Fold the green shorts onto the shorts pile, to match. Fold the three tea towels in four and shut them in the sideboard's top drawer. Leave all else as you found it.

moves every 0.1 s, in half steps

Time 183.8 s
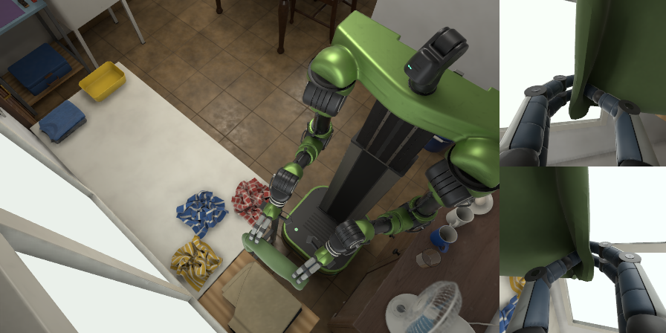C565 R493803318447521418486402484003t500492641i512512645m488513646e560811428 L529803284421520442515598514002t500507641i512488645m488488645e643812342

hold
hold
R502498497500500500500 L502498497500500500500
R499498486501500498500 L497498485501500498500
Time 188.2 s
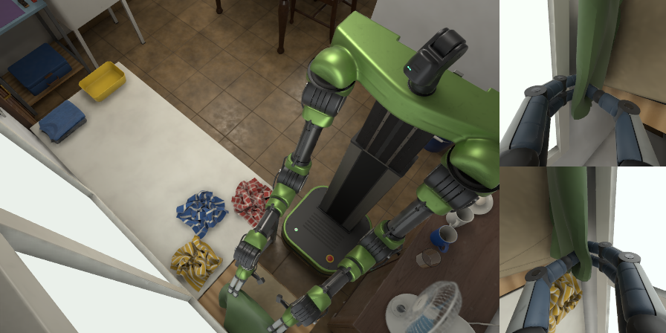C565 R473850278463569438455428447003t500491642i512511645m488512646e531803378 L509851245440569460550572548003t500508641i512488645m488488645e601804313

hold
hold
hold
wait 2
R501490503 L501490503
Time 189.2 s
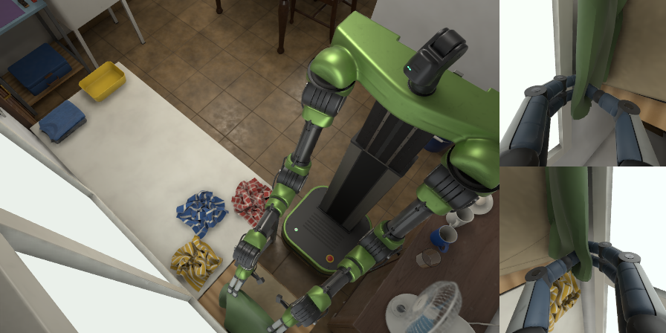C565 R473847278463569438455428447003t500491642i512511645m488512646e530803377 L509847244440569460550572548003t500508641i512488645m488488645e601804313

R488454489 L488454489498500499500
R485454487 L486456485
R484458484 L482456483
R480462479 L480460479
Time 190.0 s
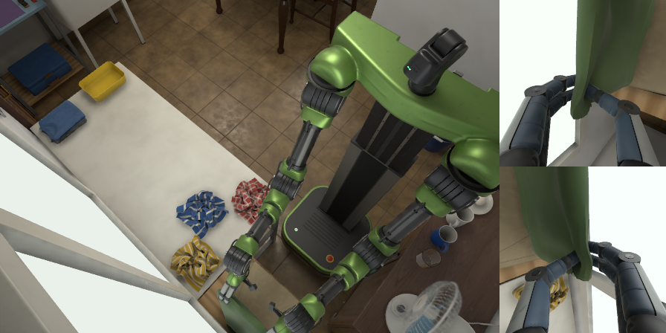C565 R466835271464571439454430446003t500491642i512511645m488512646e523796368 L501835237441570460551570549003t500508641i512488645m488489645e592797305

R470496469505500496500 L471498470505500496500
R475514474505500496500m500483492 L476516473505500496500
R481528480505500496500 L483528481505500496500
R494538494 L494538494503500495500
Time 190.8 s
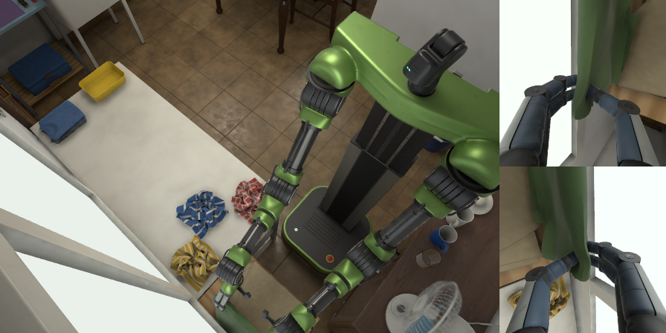C565 R462844267467575442451434442003t500491642i512511645m488512645e519791362 L498844233445575463554566552003t500508641i512488645m488489645e587792300

R529530533501500498500 L529528530
R531528534503500499500t500518491 L529528533504500498500
R531528534504500498500 L532528532
R530528531 L532528532504500498500
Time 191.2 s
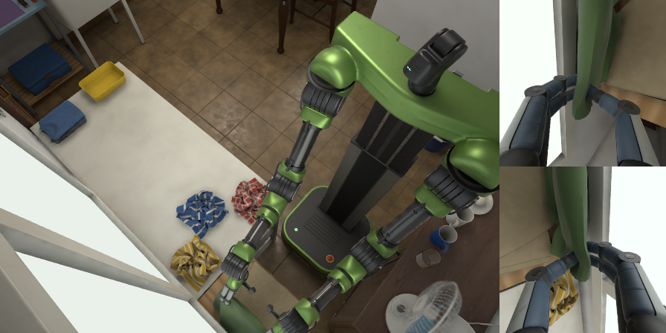C565 R467849272468576443451436441003t500491642i512511645m488512645e523795367 L503849238446576464555564553003t500508641i512488645m488489645e591796304

R529526530504500498500 L530528531
R529526530504500498500 L527524529502500497500
R525522528504500498500i500483493 L525522528502500497500
R521520524 L521516524
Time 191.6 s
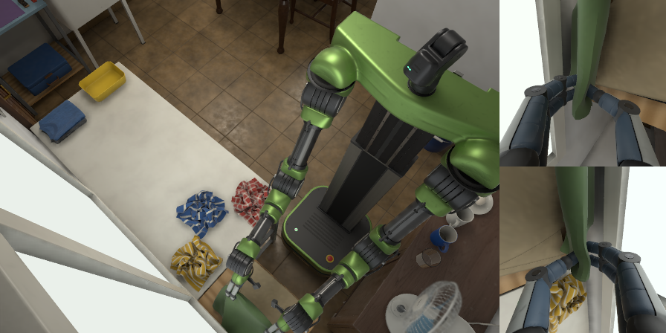C565 R472854277469578445450438440003t500491642i512511645m488512645e526799371 L507854243447577465556563554003t500508641i512488645m488489645e595799308

R515512518501500498500 L517514519503500499500
R509508512m500483492 L510508510
hold
R502500504
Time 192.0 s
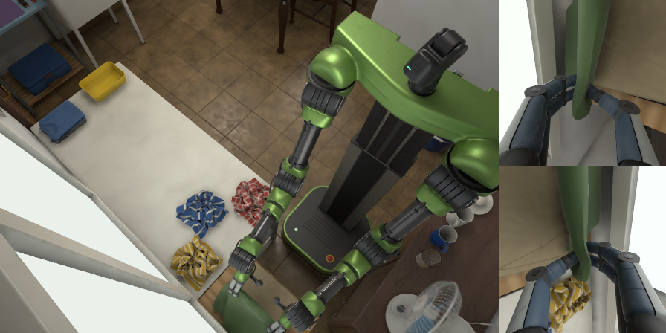C565 R474856279470578445449438440003t500491642i512511645m488512645e527800373 L509856245447578466557562554003t500508642i512488645m488489645e596801309

hold
hold
R506500506501500498500 L506500506501500498500
R510506510 L510504510
R514512515504500498500 L516512516502500497500
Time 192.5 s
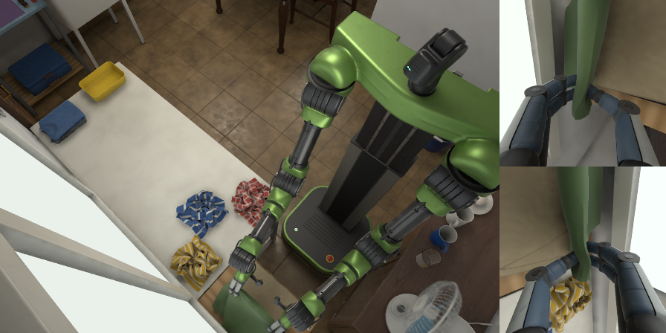C565 R474856280470578446449439440003t500491642i512511645m488512645e527800373 L510856246448578467557561555003t500508642i512488645m488489645e597801309

R520516518 L520518521502500497500
R524520523504500498500 L525522526503500495500
R528526528505500496500 L527524529505500496500
R530526529505500496500 L529526530505500496500
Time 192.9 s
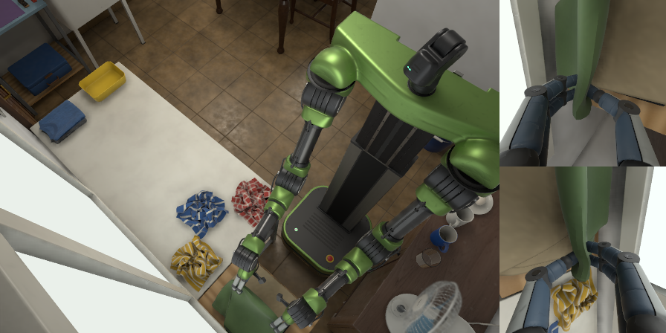C565 R478860283471580447448441438003t500491642i512511645m488512645e529802376 L513860250450580468558559556003t500508642i512488645m488489645e599803312

R529528530505498496500 L529528530505500496500
R529528530505498496500 L529530530505500496500
R527528529505500496500 L529530530506500494500
R527530529507500495500 L529528530506500494500
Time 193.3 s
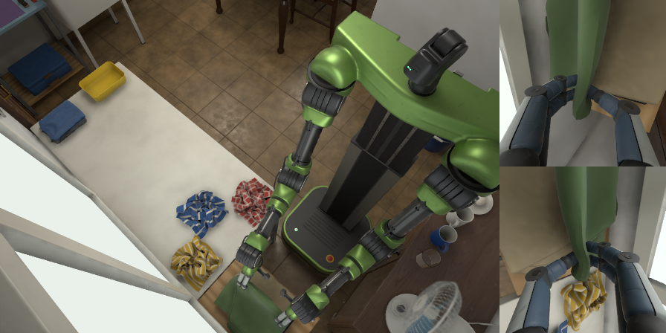C565 R482865288474582450447444436003t500491642i512511645m488512645e531804379 L518865254452582470560556557003t500508642i512488645m488489645e602805315

R528530528507500495500 L530528529506500494500
R527530529507500495500 L528528528506500494500t500483491
R529530530506500494500 L528530528506500494500
R529530530506500494500 L527530529507500492500
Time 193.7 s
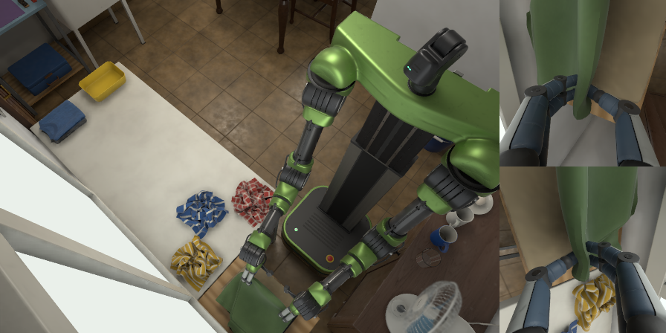C565 R487870292476585453445448434003t500491642i512511645m488512645e533805382 L522870259455585473562552559003t500508642i512488645m488489645e605806317

R527528529506500494500 L527530529507500492500
R527530529508500493500 L527528529507500492500
R527528529508500493500 L529530530507500492500
R526526527508500493500t500519490 L528528528507500492500
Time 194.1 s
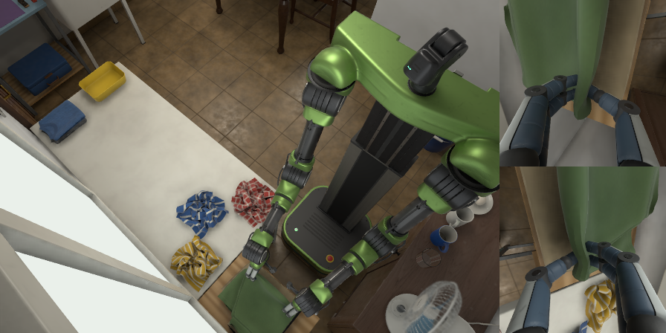C565 R491876297479588457443453432003t500491642i512511645m488512645e535807384 L527876264458588476564547561003t500508642i512488645m488489645e607807319

R525524526506500494500 L525524526506500494500
R520520521506500494500 L520518521506500494500
R515516518505500496500 L516514516505500496500
R510508510 L510508510
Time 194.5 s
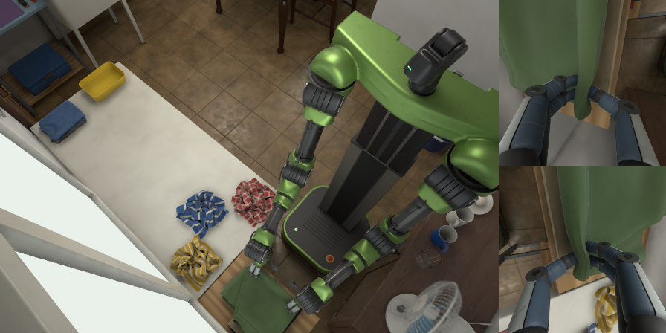C565 R494879301482590460442457431003t500491642i512511645m488512645e536807386 L530879267461590479565543563003t500509642i512488645m488489645e608808320

hold
hold
hold
R504500505501500498500 L504500505
R505502507 L506502506503500499500
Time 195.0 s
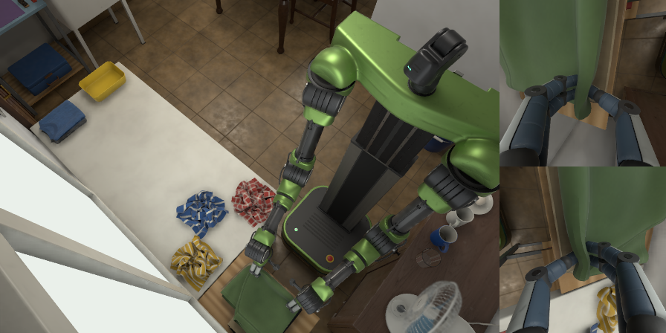C565 R495880301483590460442458430003t500491642i512511645m488512645e536807386 L531880268462590479565542563003t500509642i512488645m488489645e609808320

R507504508 L507504508
R507504508501500498500 L507504508
L505502507501500498500
Rm500483493
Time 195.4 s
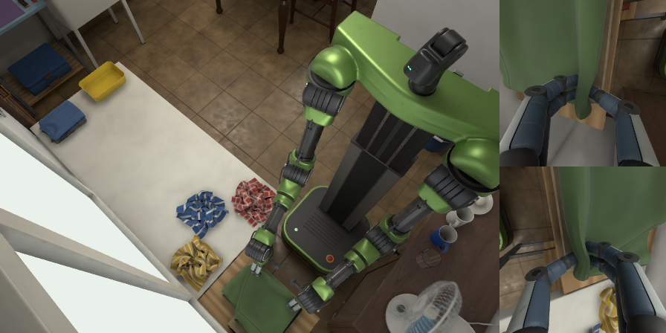C565 R496881302483590461441459430003t500491642i512511645m488512645e536808386 L532881269462590480566541563003t500509642i512488645m488489645e609808321

hold
L502500501
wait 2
R504500505t500517492i500486494m500485494 L504500505t500484492i500514494m500514494
R507500508502502501500t500506497i500494497m500493497 L508500507t500495498i500506498m500505498
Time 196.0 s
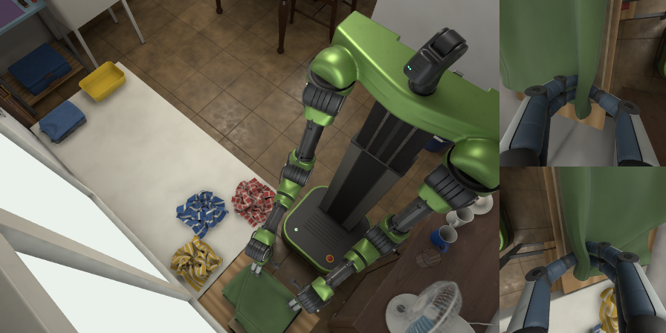C565 R496881302484591461441459430003t500491643i512511645m488512645e536808386 L532881269463591481566541563003t500509642i512488645m488489645e609808320

R509500512t500491502i500508501m500507501 L510500510t500510502i500493501m500493501
R511498513t500490502 L512498511t500511503i500493502m500492502
R513496514t500481502i500517501m500516501 L513496514t500520503i500483502m500483502
R513494514t500489502i500507501m500508501 L513496514t500511502i500492501m500491501
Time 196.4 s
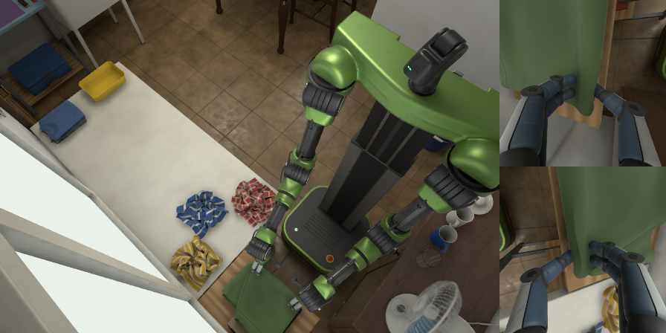C565 R498881304483591462441460430022t500480645i512519646m488519646e538808388 L533881271463591481566541563024t500521645i512481647m488480646e611809322

R514494515t500488501i500511501m500511501 L514494515t500512500i500489500m500489500
R514494515t500496500i500504500m500504500 L514494515t500502500i500497500m500497500
R516494516t500495500i500507500m500506500 L514494515t500504500i500494500m500495500
R516496516t500498500i500504500 L516496516t500503500i500496500m500496500
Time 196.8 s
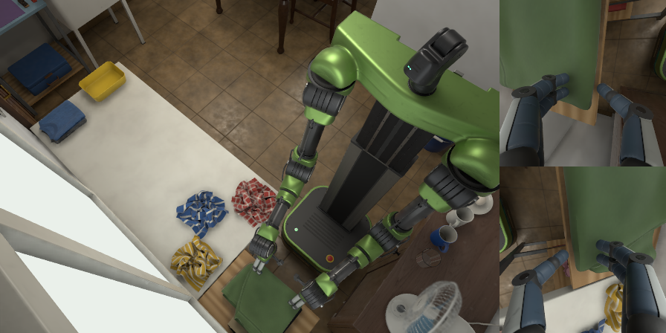C565 R500880307483591462441460430042t500470646i512528647m488528647e539809391 L536880273463591481566541563041t500530646i512472647m488472647e613810324

R516494516t500497500i500504500m500504500 L515494518i500496500m500496500
R515494518t500497500i500503500m500504500 L515494518t500503500i500497500m500497500
R513494517i500503500 L515494518m500498500
R514492515t500498500 L514492515499500502500t500502500i500498500m500498500
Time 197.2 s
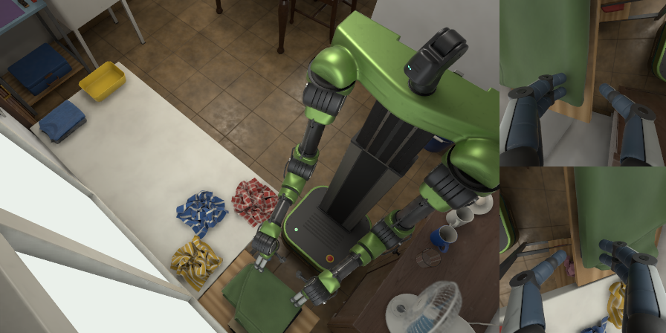C565 R502880309483591462441459430049t500466646i512532647m488533647e541810394 L538880276463591481566541563049t500534646i512468647m488468647e616811326

R514490515497500501500 L514490515m500498500
R514490515t500498500i500502500m500502500 L515488513498500503500t500502500i500498500m500498500
R514488515496500502500 L514488515
R513486514t500498500i500502500m500502500 L513486514498500503500i500498500m500498500
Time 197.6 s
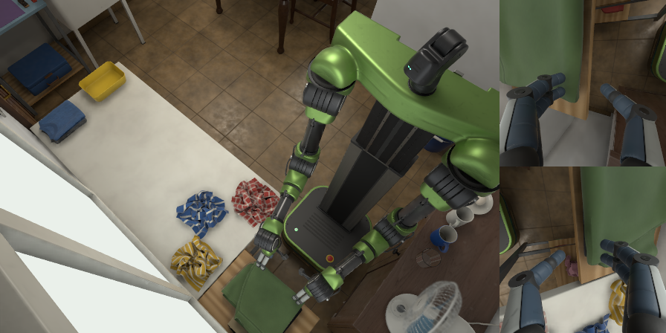C565 R504878311482590461441458431052t500465646i512534647m488534647e543811398 L540878278461590480565542563052t500536646i512466647m488466647e620811329

R513484514498500503500 L511484513
R512482511 L512484511
L508488507499500502500
L506494506
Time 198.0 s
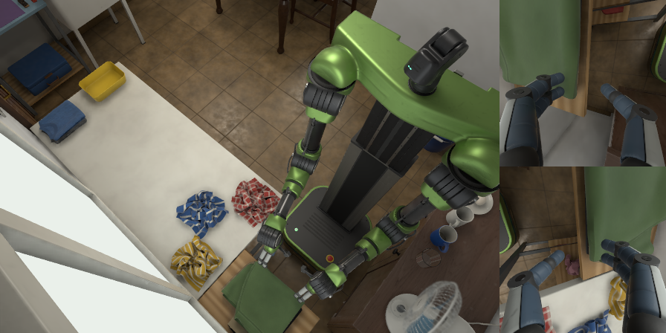C565 R506876313481590460442457431054t500463646i512535647m488535647e545812401 L542876280461590479565543563054t500536646i512465647m488465647e622812331

hold
hold
hold
R502488501496500502500t500499500i500502500m500502500 L502488501496500502500t500502500i500498500m500498500
R502474501493500505500t500496500i500504500m500504500 L502474501493500505500t500504500i500496500m500496500
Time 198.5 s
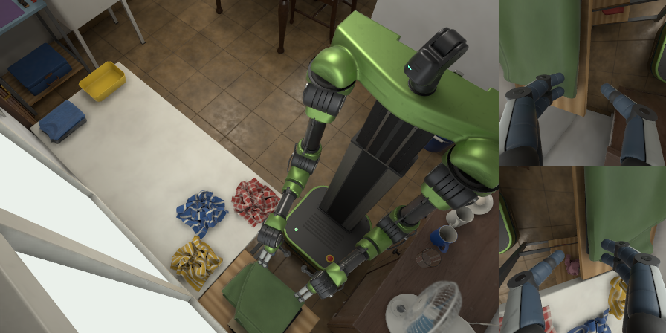C565 R506875313481589460442457431055t500463646i512535647m488535647e545812401 L542875280460589479565544563055t500536646i512465647m488465647e623812331

R500458500488498509500i500504500 L500458500490500510500t500504500i500496500
R498446499484498512500t500496500i500504500m500503500 L497444498488500514500t500503500i500496500m500497500
R496436495482498515500t500495500i500505500m500505500 L494436494484500516500t500505500i500495500m500495500
R492428491481500517500 L492428491481500517500m500496500
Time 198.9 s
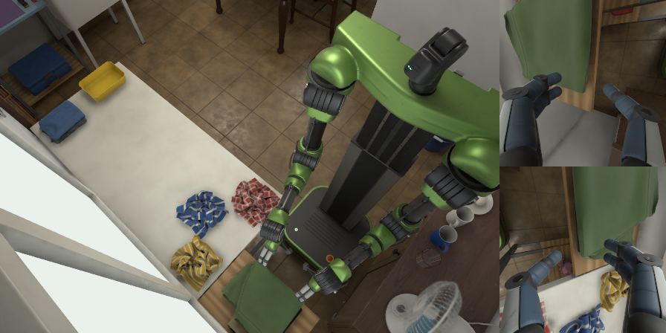C565 R506867313476585452445448435064t500459646i512540647m488540647e547812405 L541867279454585473561552559063t500541646i512460647m488460647e627812334

R488426489482500515500t500494500i500506500m500506500 L488428489484500516500t500506500i500494500m500494500
R484428484483500513500t500497500i500504500 L484428484485500514500i500496500m500496500
R478430478484500512500t500494500i500506500m500507500 L478430478488500514500t500506500i500493500m500493500
R474434473487500511500t500496500m500504500 L474432473488500514500i500496500m500496500
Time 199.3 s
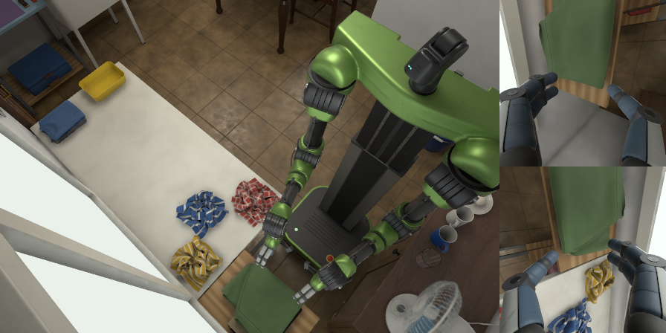C565 R503855310470577444450437440075t500453646i512546647m488546647e548812407 L539855276447578466556562554075t500547646i512454647m488455647e628813335

R471438470487500511500t500494500i500506500m500506500 L470436469489500512500t500506500i500494500m500494500
R470444469490500510500 L470444469490500510500
R475456472491500508500t500496500i500504500m500505500 L475456472491500508500t500504500i500496500m500495500
R480466479493500505500m500503500 L481468477493500508500m500497500
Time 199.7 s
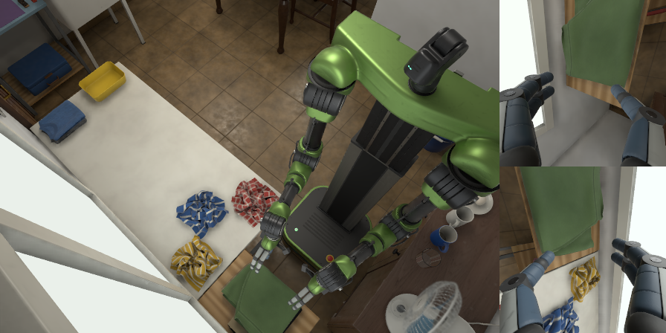C565 R498845304466572439454431444086t500448646i512551647m488551647e547812404 L533845271443572461552569550086t500552646i512449647m488449647e625812333

R488480489495500504500 L489480487
R494488494
hold
hold
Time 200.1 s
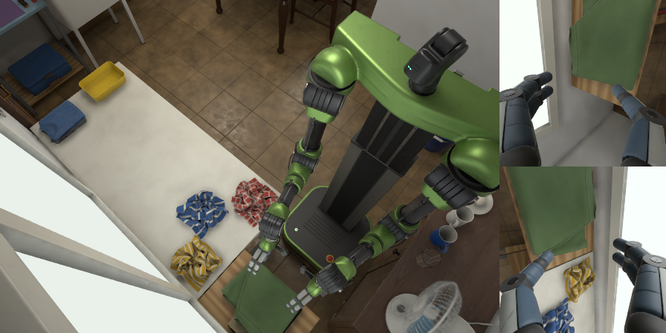C565 R496843302464570438455429446089t500446646i512552647m488553647e546812402 L532843269441570460551571549089t500554646i512448647m488447647e624812332

hold
B499500500
B492497500
B480493500
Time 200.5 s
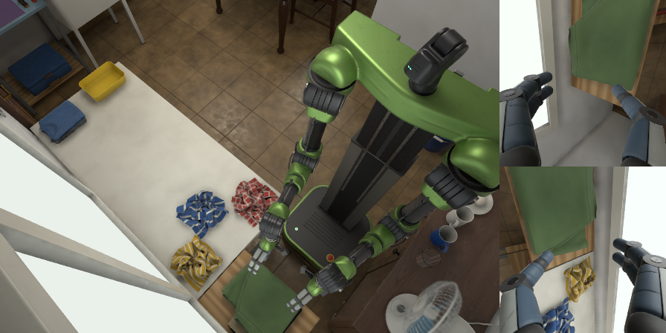C565 R496843303464570438455429446089t500446646i512552647m488553647e546812403 L532844270441570460551571549089t500554646i512448647m488447647e624812333

B466489500
B454485500
B447482500
B444481499
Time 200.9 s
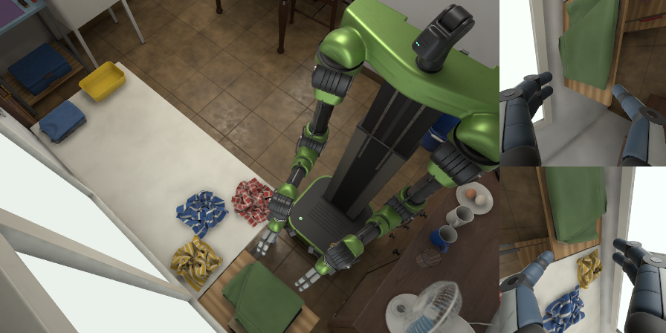C565 R506842324464570438455429446089t500446646i512552647m488553647e555812422 L542843291441570460551571549089t500554646i512448647m488447647e633812351

B447483499
B454485500
B465488500
B478492500
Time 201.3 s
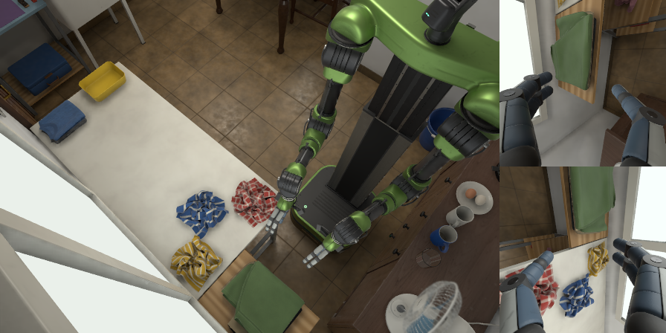C565 R514842343464570438455429446089t500446646i512552647m488553647e563812440 L550842309441570460551571549089t500554646i512448647m488447647e641812370

hold
B498496502
B496490504
B491481508
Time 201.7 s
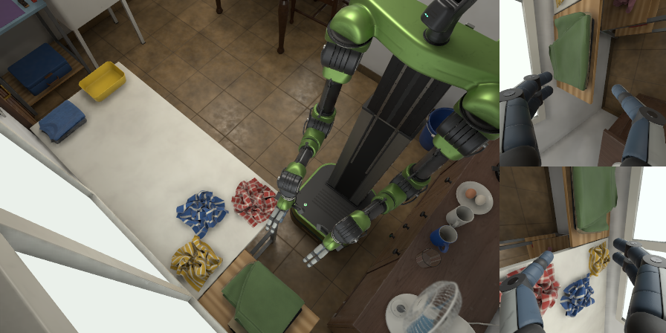C565 R513844343465570438455429445089t500446646i512552647m488553647e563812444 L550844309441570460551570550089t500554646i512448647m488447647e641812374

B488473511
B484466514
B481460516
B479455518
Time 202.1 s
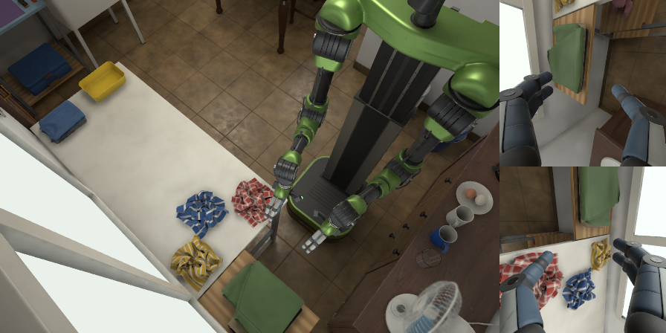C565 R511843356467570436458429444089t500446646i512552647m488553647e557812456 L549843324443570457548571551089t500554646i512448647m488447647e638812389

B478450520
B476445522
B474441524
B473439525
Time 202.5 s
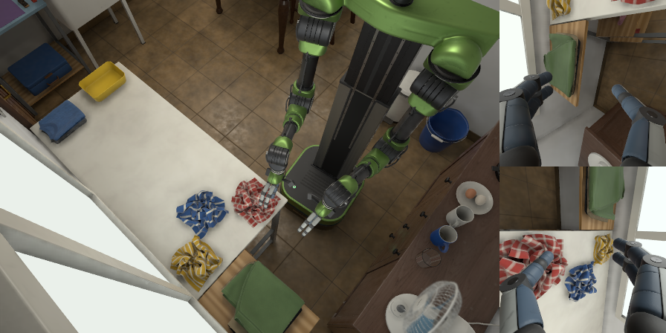C565 R506843371472570434462429441089t500446646i512552647m488553647e545812474 L545843342446570453545571555089t500554646i512448647m488447647e630812413

B472437526
B471435527
B471434527
B472435526
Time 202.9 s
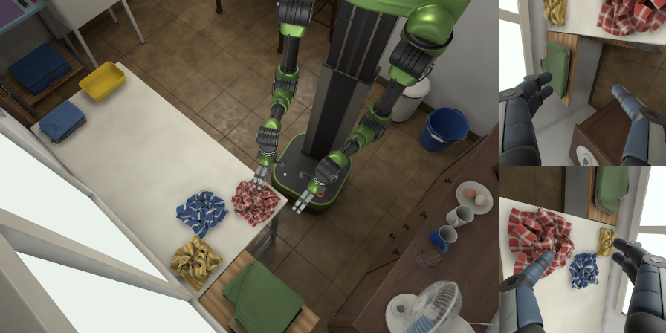C565 R498843391477570432467429438089t500446646i512552647m488553647e529812496 L540843365450570449540571558089t500554646i512448647m488447647e619812442

B473437525
B474440525
B475443524
B476447522
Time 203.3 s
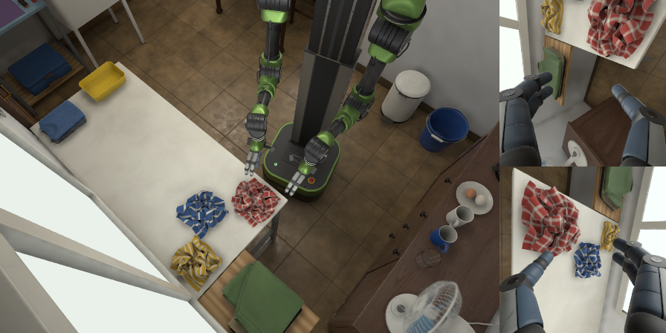C565 R490843407482570431471429436089t500446646i512552647m488553647e513812515 L533843385454570445536571561089t500554646i512448647m488447647e606812467

B478452519
B480458517
B483463515
B486470513
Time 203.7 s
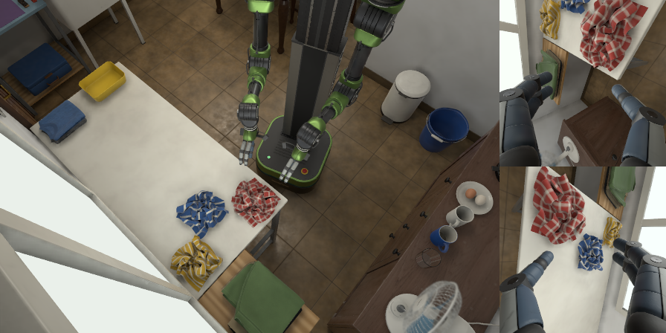C565 R483843419486570430474429434089t500446646i512552647m488553647e500812528 L528843399457570443533571562089t500554646i512448647m488447647e596812486

B490477510
B493484506
B496491503
hold
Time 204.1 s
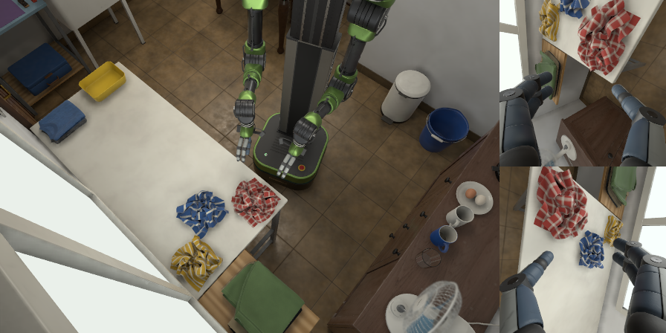C565 R481843422487570430475429434089t500446646i512552647m488553647e495812533 L526843403458570442532571563089t500554646i512448647m488447647e592812493

L504498500
hold
hold
hold
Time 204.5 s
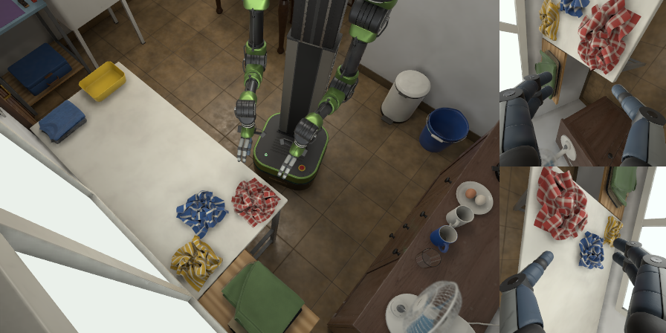C565 R482843422487570430476429434089t500446646i512552647m488553647e495812533 L527843402458570443532571563089t500554646i512448647m488447647e592812493

hold
R497496505 L510502494498496499500
R499496506499500502500 L523506481497492501500
R497492510497502501500t500504500i500498500m500497500 L543512465495484501500t500497500i500502500m500503500
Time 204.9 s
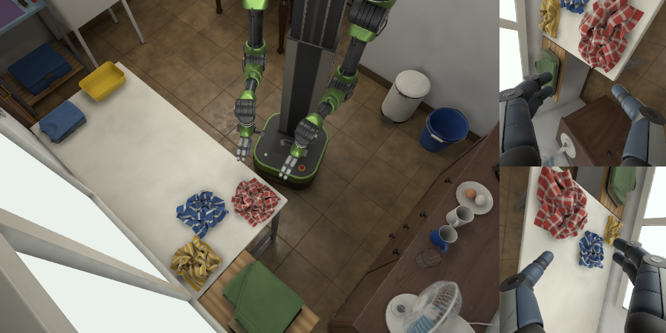C565 R481843423487570430476429434089t500446646i512552647m488553647e495812533 L528844401459570441530571563089t500554646i512448647m488447647e592812493

R495490513496502502500t500501500i500499500m500498500 L556516454493480500500t500499500i500501500m500501500
R491488516496502502500t500504500i500497500m500497500 L572520447491474499500t500496500i500503500m500503500
R490486517495502504500t500500499i500499500m500499500 L581522443490472501500t500499500i500501500m500501500
R489486519495502504500t500503500i500498500m500498500 L588524442488470500500t500497500i500502500m500503500
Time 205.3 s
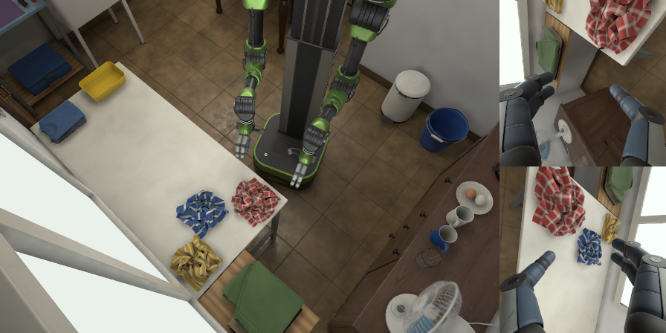C565 R479841425485568428476427436084t500449645i512550647m488550647e495812536 L540847391468566432520575563084t500551646i512450647m488450647e593812493

R491486520494504503500t500501500i500500499m500499500 L595524444488470500500t500501500i500499500m500500499
R491484520t500500501i500499500 L597524447488470500500t500497500i500502500m500503500
R491484520496504502500t500501500 L600522451488470500500t500501500i500499500m500501500
R490484522495502504500t500500499i500499500m500499500 L601524457489470498500t500497500i500503500m500503501
